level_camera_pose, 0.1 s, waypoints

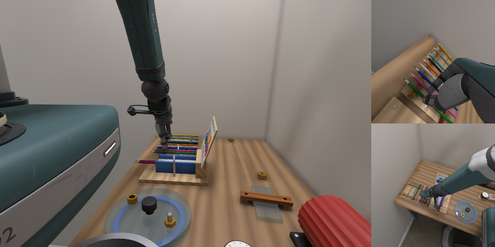R -75 250 644, 8 99 -8, 10 7 99, 0, tips 15 36 124, 16 57 125, 6 44 74. Base. Camera 1184, 0 25 97, 100 0 0
R481563411508599492510507599000t500500500i500500500m500500500 B500500500

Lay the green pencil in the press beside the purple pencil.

R481565411
